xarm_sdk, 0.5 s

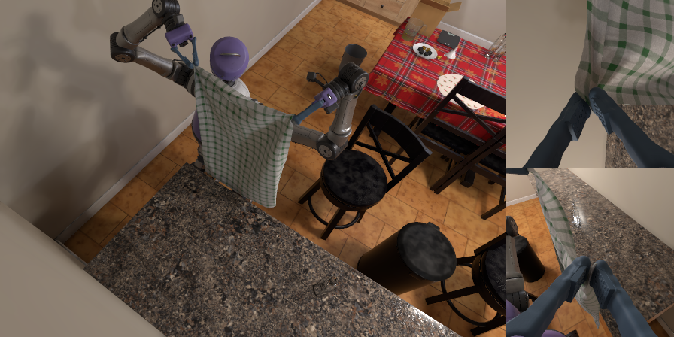R 293 30 570, 38 82 -43, 79 -53 -31, 2. L 289 435 571, 82 -38 -44, -55 -30 -78, 2. Camera 927 593 1249, -50 -21 -84, -54 84 11
right.set_servo_cartesian([292.6, 29.9, 569.9, -144.5, -57.9, 24.9])
right.set_gripper_position(17)
left.set_servo_cartesian([289.4, 434.8, 570.7, -119.3, -26.7, -100.5])
left.set_gripper_position(16)

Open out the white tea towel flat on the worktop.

right.set_servo_cartesian([292.5, 29.5, 570.0, -144.5, -57.8, 24.9])
right.set_gripper_position(0)
left.set_servo_cartesian([289.2, 435.2, 571.0, -119.3, -26.7, -100.5])
left.set_gripper_position(0)
